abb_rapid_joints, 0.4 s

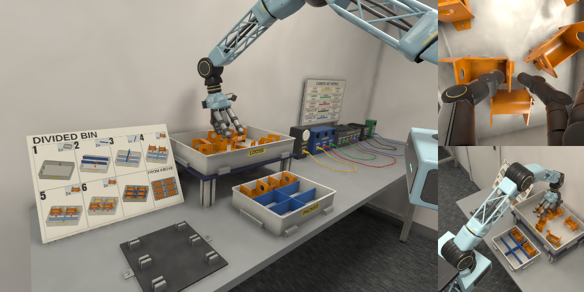R joints 12 51 7 76 -14 63 -152, 811 -138 208, -18 -10 -98, -88 47 12, 20, tips 0 -23 176, 30 122 160, 0 21 177, -30 122 159. Torso joints 603. Camera 232 717 454, 54 -79 -28, -82 -58 4
MoveAbsJ [11.7,51.2,6.5,76.1,-13.6,63.5,-152.3], vmax, fine, tool0;
g_MoveTo 20.4;
Set_thumb [0.0,-23.1,175.5];
Set_index [30.3,121.8,159.6];
Set_middle [0.0,20.6,177.5];
Set_ring [-30.3,122.0,159.5];
Set_torso [602.5];

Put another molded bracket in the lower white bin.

MoveAbsJ [11.7,51.5,6.5,76.3,-13.7,62.9,-152.2], vmax, fine, tool0;
g_MoveTo 9.2;
Set_thumb [0.0,-16.9,175.5];
Set_index [30.3,125.2,156.4];
Set_middle [0.0,14.5,177.5];
Set_ring [-30.3,125.3,156.3];
